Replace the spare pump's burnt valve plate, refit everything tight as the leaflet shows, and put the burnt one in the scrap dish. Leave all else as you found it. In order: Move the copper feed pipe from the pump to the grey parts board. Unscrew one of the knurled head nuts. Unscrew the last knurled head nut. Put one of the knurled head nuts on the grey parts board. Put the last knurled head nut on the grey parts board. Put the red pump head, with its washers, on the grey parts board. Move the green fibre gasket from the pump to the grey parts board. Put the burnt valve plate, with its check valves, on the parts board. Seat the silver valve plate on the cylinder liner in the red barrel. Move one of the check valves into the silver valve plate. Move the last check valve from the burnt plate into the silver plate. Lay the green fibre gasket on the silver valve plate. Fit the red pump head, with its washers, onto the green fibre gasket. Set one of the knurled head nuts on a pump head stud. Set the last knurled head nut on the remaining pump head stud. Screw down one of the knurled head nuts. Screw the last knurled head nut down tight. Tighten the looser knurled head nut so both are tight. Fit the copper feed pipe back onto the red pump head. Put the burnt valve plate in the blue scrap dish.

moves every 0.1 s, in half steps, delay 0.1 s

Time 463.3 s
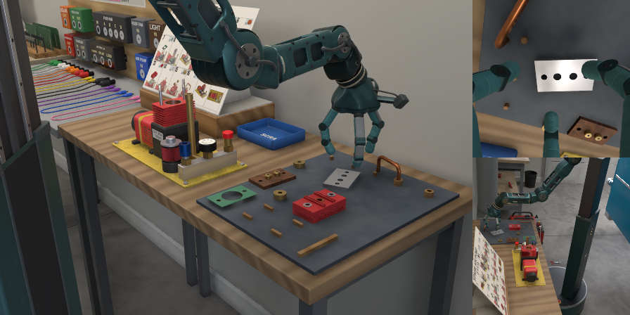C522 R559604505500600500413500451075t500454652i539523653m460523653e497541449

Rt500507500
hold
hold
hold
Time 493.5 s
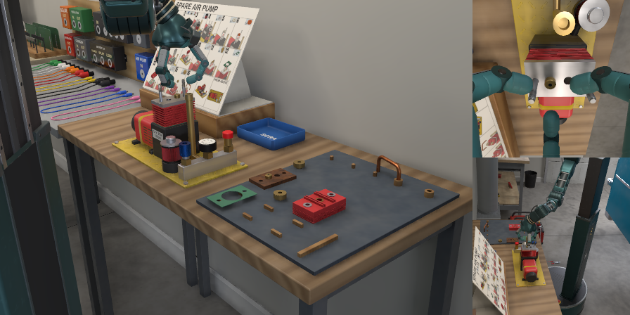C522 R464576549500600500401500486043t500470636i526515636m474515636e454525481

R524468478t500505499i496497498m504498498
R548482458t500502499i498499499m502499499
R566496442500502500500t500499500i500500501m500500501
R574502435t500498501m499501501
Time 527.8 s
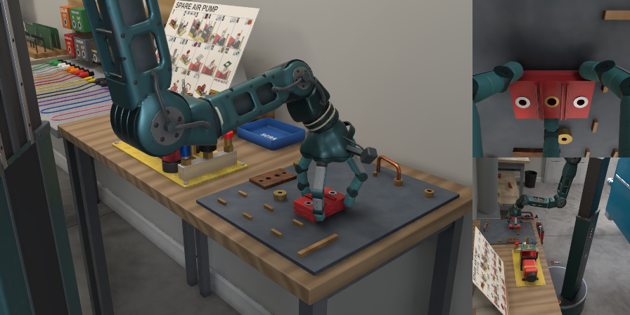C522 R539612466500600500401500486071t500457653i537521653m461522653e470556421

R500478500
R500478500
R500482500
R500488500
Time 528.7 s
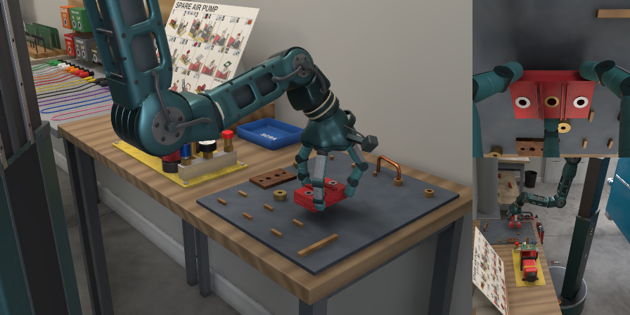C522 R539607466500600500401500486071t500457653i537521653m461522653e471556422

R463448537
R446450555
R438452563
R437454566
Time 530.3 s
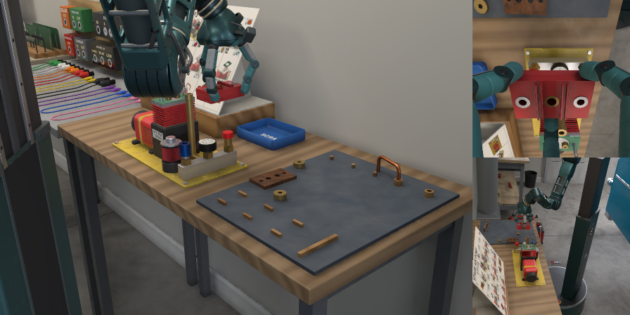C522 R489569519500600500401500486071t500457653i537521653m461522653e465543461

R431484568
R430490570
R430492570501500502500
R433496567
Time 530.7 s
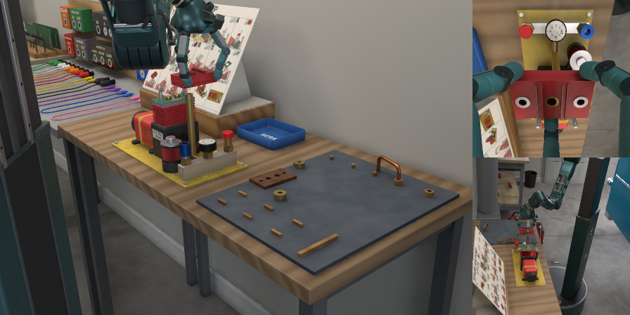C522 R474566534500600500401500486071t500457653i537521653m461522653e458533473

R444504555
R458510540
R479508521
hold
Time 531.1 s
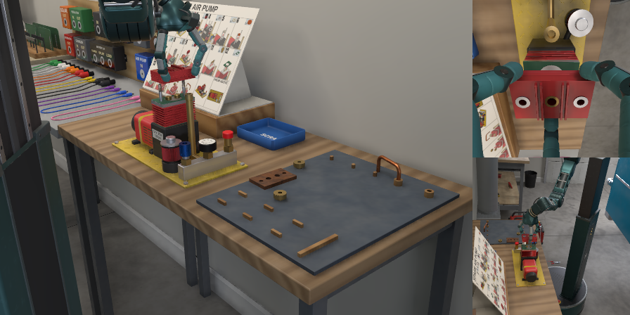C522 R463567545500600499401500486071t500457653i537521653m461522653e454526480

hold
hold
hold
hold
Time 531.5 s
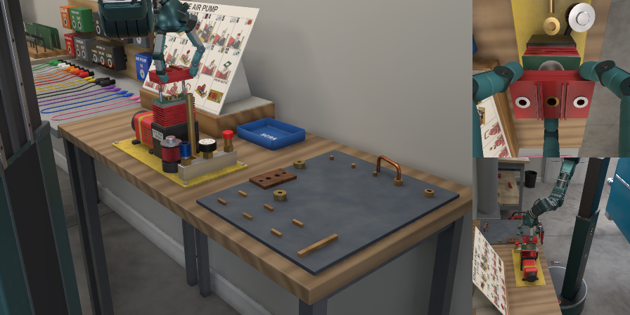C522 R463567546500600500401500486071t500457653i537521653m461522653e454526480

R498500501
R498504501498500501500
R500504500
R502502499
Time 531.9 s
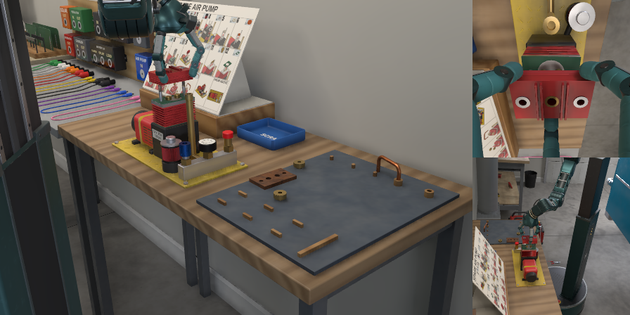C522 R462568546499600499401499486071t500457653i537521653m461522653e454525480

R500504500
R499504498
R499504498
hold
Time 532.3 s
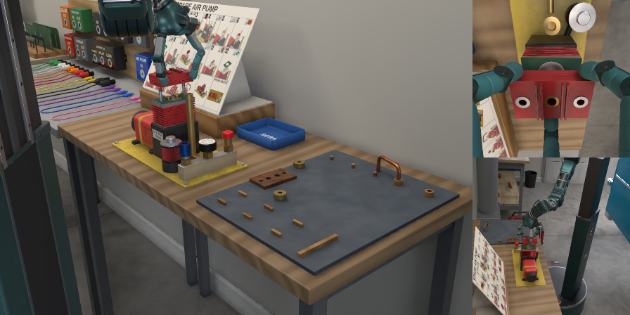C522 R463569546499600499401499486071t500457653i537521653m461522653e454526480

R500500500
hold
hold
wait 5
R499502498
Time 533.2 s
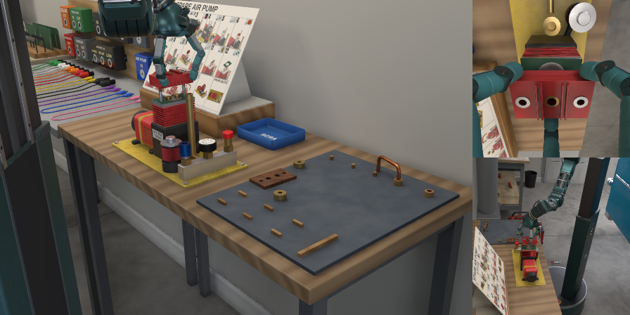C522 R463570546499600499401499486071t500457653i537521653m461522653e454526480

R499508498
R499512498
R502510499
R502510499
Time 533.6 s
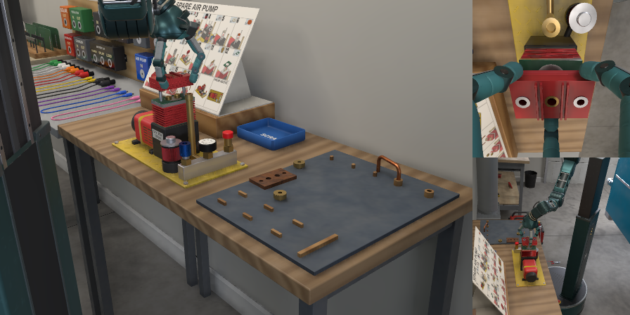C522 R462572546499600499401499486071t500457653i537521653m461522653e454526480

R500510500
R499510498
R500510500
R500510500
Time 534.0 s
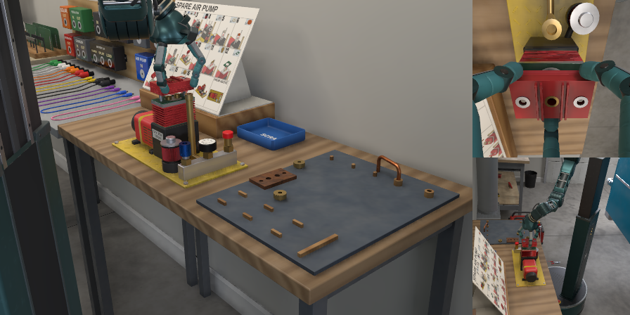C522 R463574546499600499401499486071t500457653i537521653m461522653e454527479

R500510500
R499510498
R499508498
R500506500
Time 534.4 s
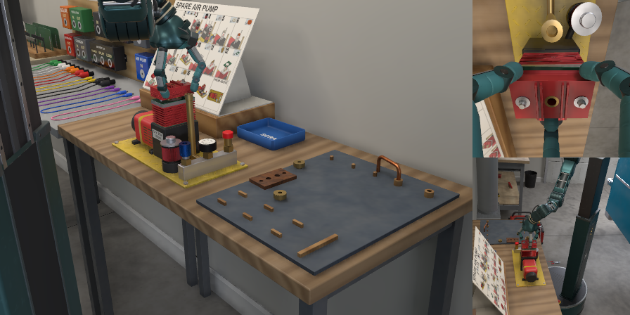C522 R463577546499600499401499486071t500457653i537521653m461522653e454527479

R500506500
hold
hold
hold
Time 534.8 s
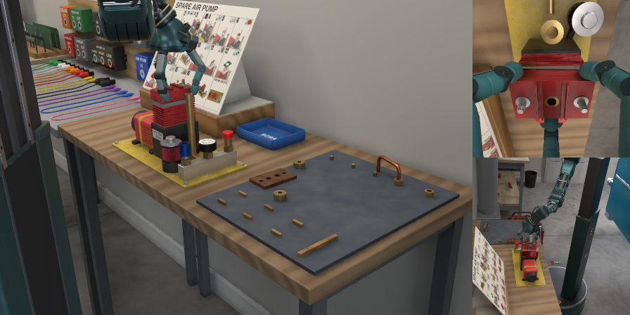C522 R463578546499600499401499486071t500457653i537521653m461522653e454527479

Rt500490500i506503500m484509500
Rt500485499i509505500
Rt500482498i511507499m484509499
R499502498t500498500i505503500m491505499
Rt500507500i498499499m498501499
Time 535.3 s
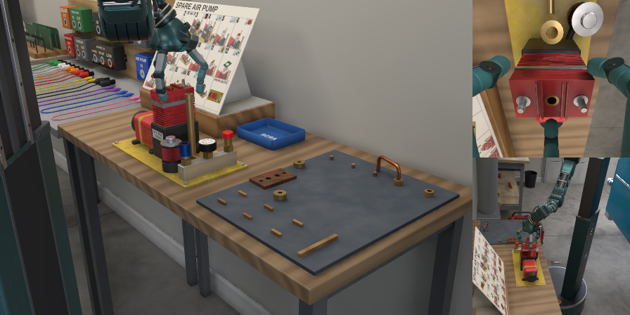C522 R462578546499600499401499486101t500441652i547527653m445532653e454527479

Rt500510501i495497500m501499500
R502500499
Ri498499500m502499500
Rt500501500
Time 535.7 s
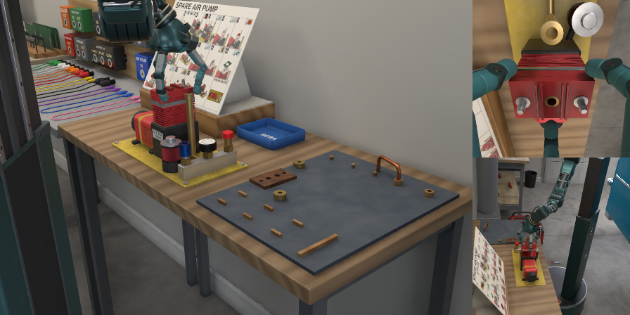C522 R463578546499600499401499486090t500451653i542524653m446531653e454527479

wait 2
R500492500
R500484500
R500472500
R500462500
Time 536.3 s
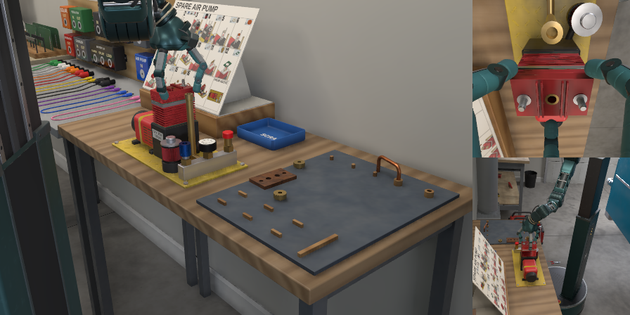C522 R463576546499600499401499486089t500451652i542524653m447531653e454527479

R500454500
R500454500
R500470500
hold
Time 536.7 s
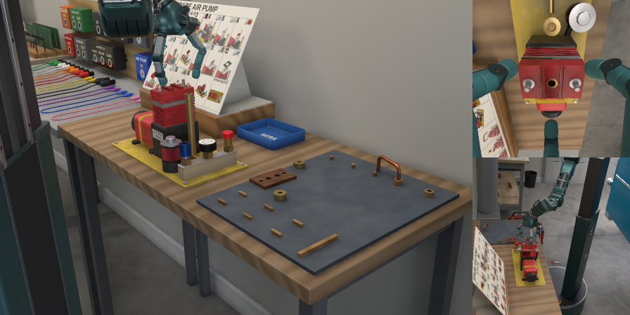C522 R463567546499600499401499486089t500451652i542524653m447531653e454525480

hold
R500500500
hold
Rt500495501i504503501m497502500
Rt500483503i514508502m491505501
Rt500474502i524514501m484509501
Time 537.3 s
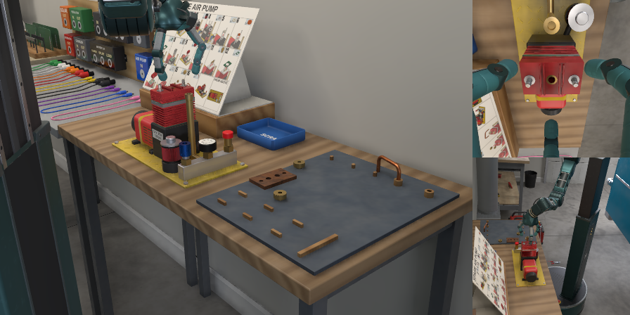C522 R463566546499600499401499486094t500449653i544525653m445532653e454525481

Rt500472499i526515499m484509500
Rm489506499
Rt500489498i509505498
Rt500496499
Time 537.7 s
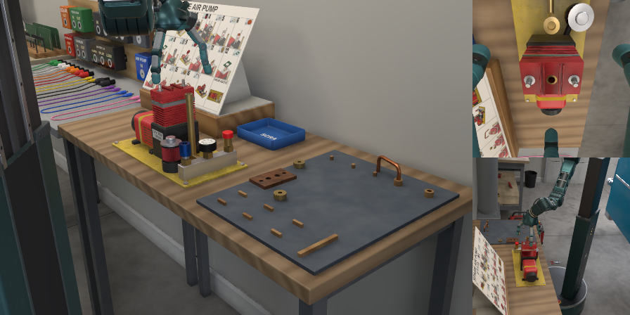C522 R463566546499600499401499486148t500418653i571541653m428542653e454525481

hold
R505500494t500506500i498499500m503499500
R528500468t500513500i493496500m507496500
R555500441i490494500m510494500
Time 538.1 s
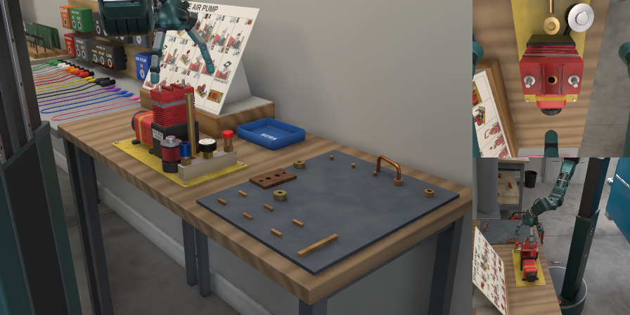C522 R464566545499600499401499486147t500419653i571541653m429541653e455528478

R567498427t500509499i491495499m509495499
R569500426t500505499i491495499m509495499
R567506427t500505500i491495500m509495500
R566514429499500498500t500505500i490494500m510494500
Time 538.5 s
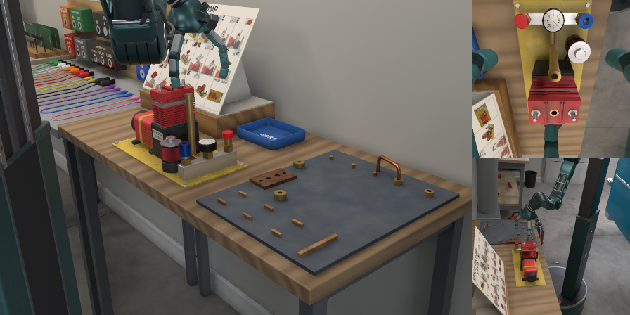C522 R478566529499600500401499486120t500431652i559534652m441534652e462539466

R563526432t500506500i490494500m511494500
R559538435t500507500i490494500m510494500
R556550438t500508500i490494500m510494500
R555558441t500508500i490494500m510494500
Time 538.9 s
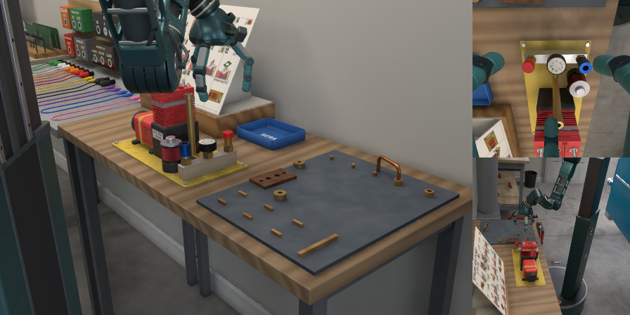C522 R491573514500600500401500486096t500439653i547527653m453527652e467548452

R553560443t500508500i490494500m510494500
R552562444t500508500i490494500m510494500
R552562444t500509500i489494500m510494500
R551562442t500512500i489494500m511494500
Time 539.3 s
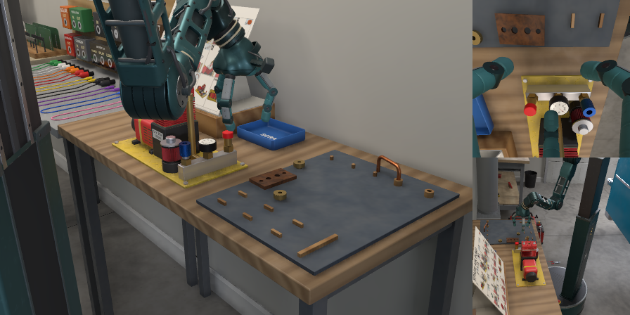C522 R503586501499600499401499486071t500449653i535520653m465520653e469553438

R551560442502500499500t500512500i495497500m505497500
R553560443t500512500i495497500m505497500
R553562443t500512500
R548558447t500508497i487492495m513492495
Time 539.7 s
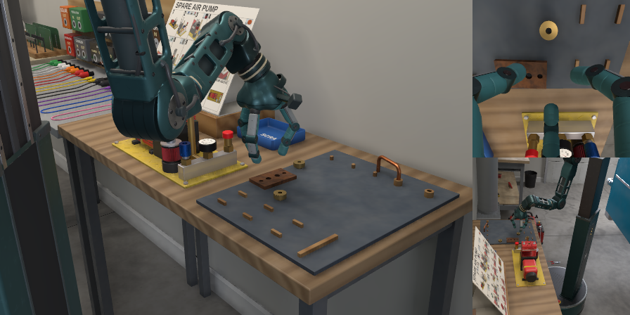C522 R514600489499600500401499486049t500464653i527516653m473516653e469556427

R530534468t500501500i499499500m501499500
R509510489t500504499i496498499m504498499
Rt500515495i485492493m514492493
Rt500500501i504502501m497502501
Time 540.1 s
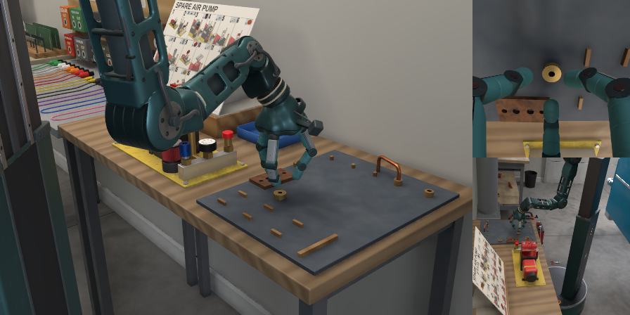C522 R519606483499600500401499486035t500471651i521512651m479512651e468556424

Rt500496502
hold
R500508500t500498501
R500522500
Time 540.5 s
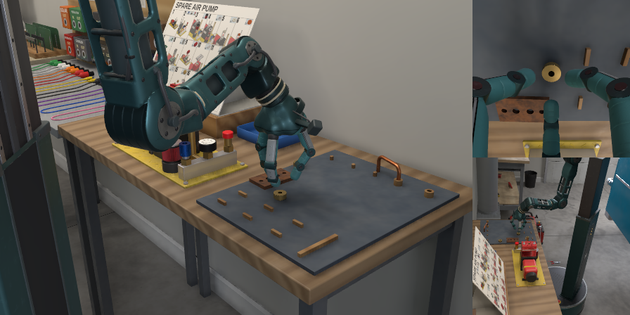C522 R519606483500600500401500486040t500471652i524514652m476514652e468556424

R500530500
R500526500
R500520500
R499516498
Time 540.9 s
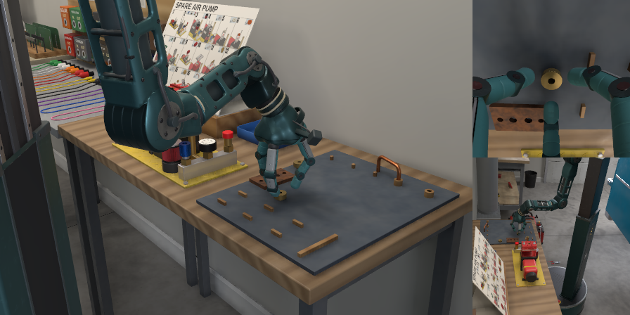C522 R519612483500600500401500486041t500471652i525515652m475514652e468556424

R500514500
R500514500
R500510500
R500504500
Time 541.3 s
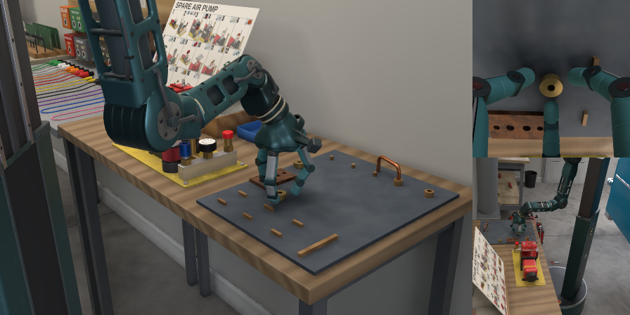C522 R519615483500600500401500486041t500471652i525515652m475514652e468556424

hold
hold
Rt500505500i496498500m504498500
hold
Rt500505500i496498500m504498500
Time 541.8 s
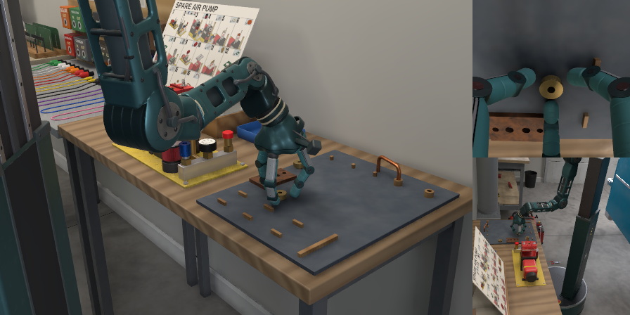C522 R519615483500600500401500486035t500474653i523513652m478513652e468556424

Rt500505500i496498500m504498500
Rt500505500i496498500m504498500
Rt500505500i496498500m504498500
Rt500505500i496498500m504498500
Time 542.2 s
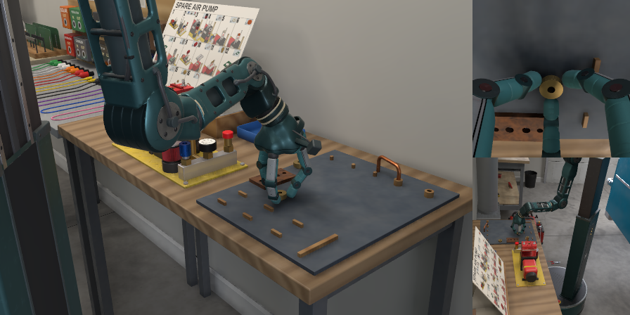C522 R519615483500600500401500486025t500480653i519511652m482510652e468556424

Rt500505500i496498500m504498500
Rt500500499i499500500m502499500
Rt500504497i494497497m505497497
Rt500509495i489494494m510494494
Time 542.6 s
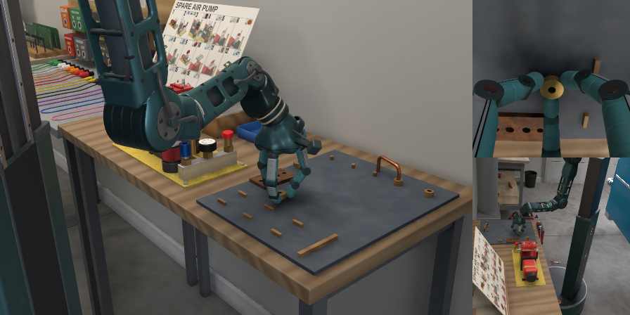C522 R519615483500600500401500486022t500481652i518510653m483510653e468556424

Rt500512495i486492492m514492492
hold
Rt500507498i491495496m509495496
Rt500507497
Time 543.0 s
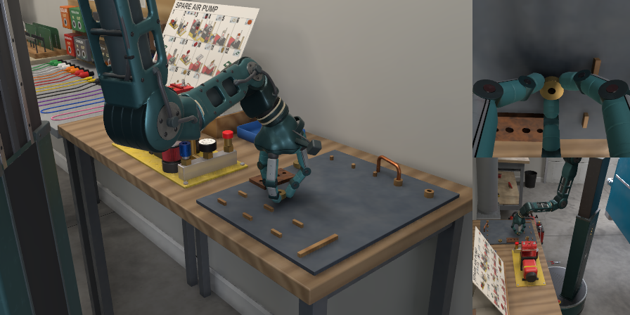C522 R519615483500600500401500486020t500483652i516509652m484509652e468556424

hold
hold
R500498500
R500494500
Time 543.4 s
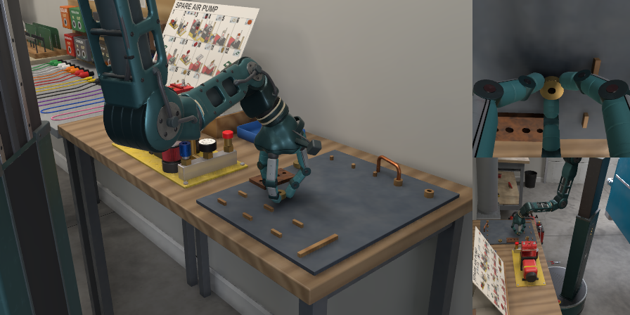C522 R519615483500600500401500486020t500483652i517510652m484509652e468556424

R500490500
R500486500
R500480500
R500478500
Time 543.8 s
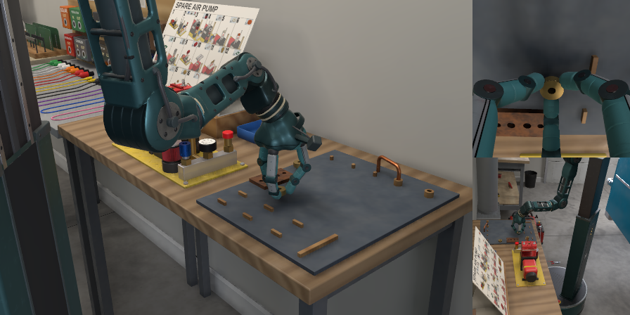C522 R519612483500600500401500486020t500483652i517510652m484509652e468556424

R500486500
hold
R500498500
hold
R499496503
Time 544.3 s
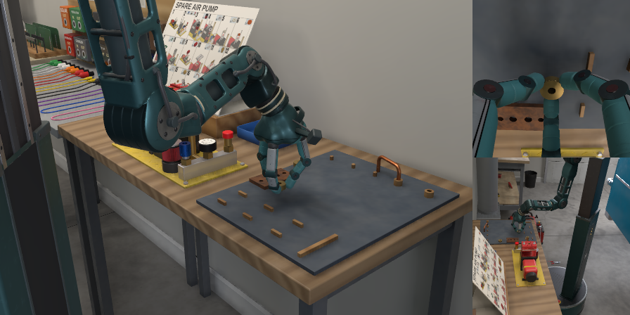C522 R519610483500600500401500486020t500483652i517510652m484509652e468556424

R488476514
R476452531
R464438547
R457436557m510494495
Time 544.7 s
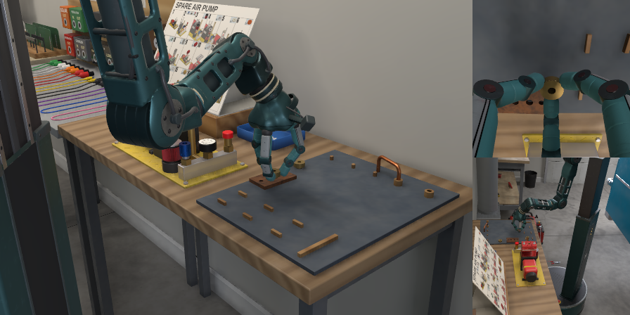C522 R515601489500600500401500486020t500483652i517510652m484509652e469555428

R453436563
R453436563t500509496i489494495m511493494
R453436563t500510496i488493494m513492493
R453436563t500507497i491495496m509494495
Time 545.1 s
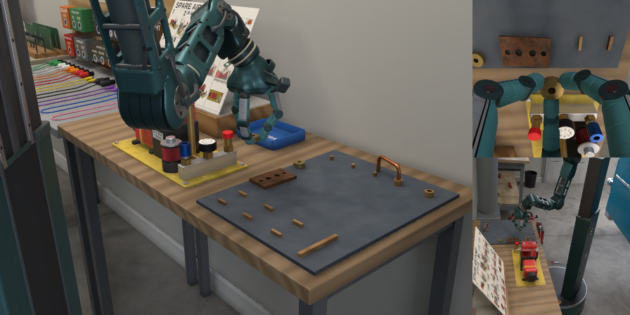C522 R504587503500600500401500486020t500483652i516509652m484509652e470552441

R453436563
R453436563
R451440564
R448446567
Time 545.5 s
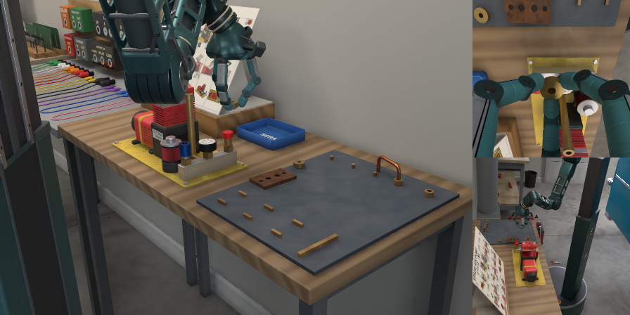C522 R494574517500600500401500486020t500483652i517510652m484509652e468546456

R445456572
R442470577
R439484580
R439492580
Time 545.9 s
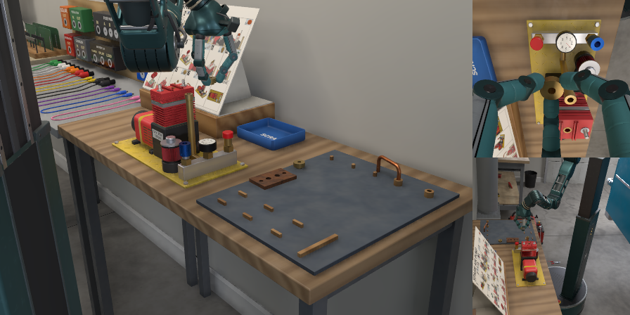C522 R483567531500600500401500486020t500483652i517510652m484509652e465538468

R439494580t500509496i489494495m511493494
R440498577t500510496i488493494m513492494
R453506563t500510495i487493493m513492493
R468514544m513492493
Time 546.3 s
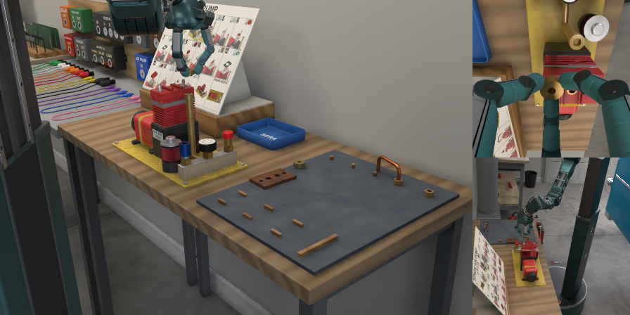C522 R469567550500600499401500486020t500483652i516509652m484509652e457522483

R482512522m513492493
Rm513492493
Rt500508496i490494495m511493494
Rt500507497i492496496m509494495
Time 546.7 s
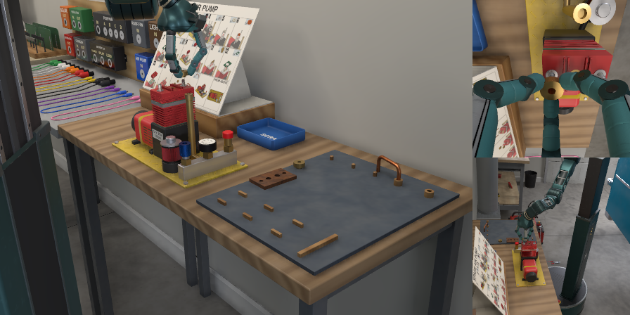C522 R467568553500600500401500486020t500483652i516509652m484509652e456519485

Rm509494495
Rm509494495
Ri491495496
R502502499
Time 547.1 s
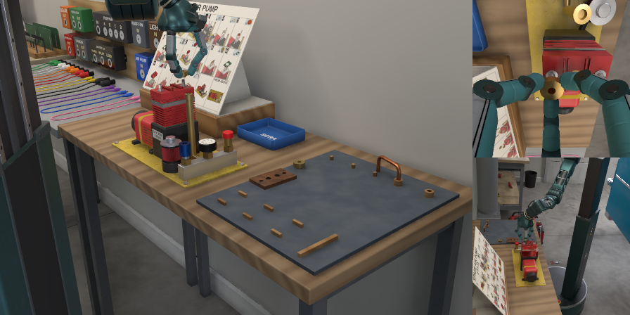C522 R467568553500600500401500486020t500483652i517510652m484509652e456519485

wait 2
R500498500
hold
R500500500
R500504500
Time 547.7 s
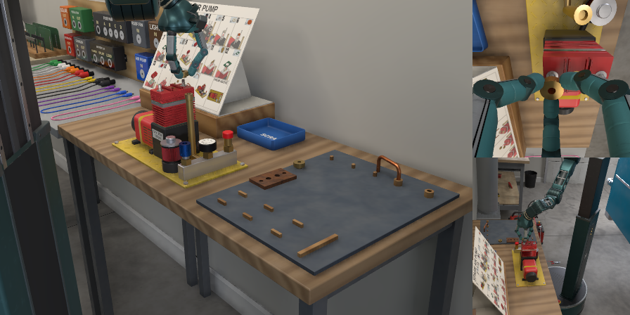C522 R467569553500600500401500486020t500483652i517510652m484509652e456519485

R500506500
R500506500
R500506500
R499506498
